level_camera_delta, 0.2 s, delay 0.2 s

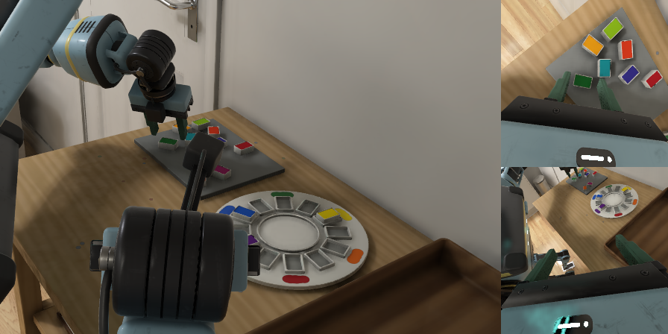R -47 386 490, -7 60 80, 100 2 7, 110. L -130 605 1176, 10 91 40, 97 -1 -24, 51. Base. Camera 1474, 3 50 86, 100 -6 0

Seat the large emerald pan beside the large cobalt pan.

R500500500 L500515500 B500500500
